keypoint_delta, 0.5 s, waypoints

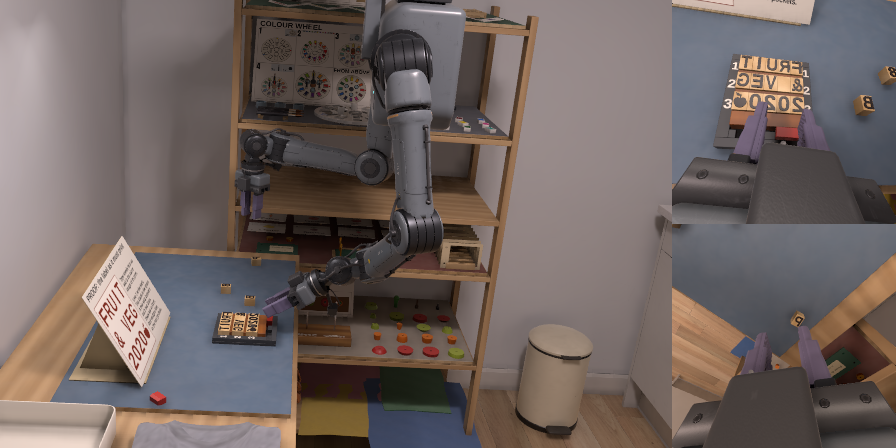R -194 719 2074, 0 100 0, -81 0 59, 33. L -102 840 1709, -83 56 5, 6 0 100, 37. Base. Camera 920, 3 33 94, 100 -8 0

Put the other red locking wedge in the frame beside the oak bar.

R499500499 L412458392624566562555566567 B500500500
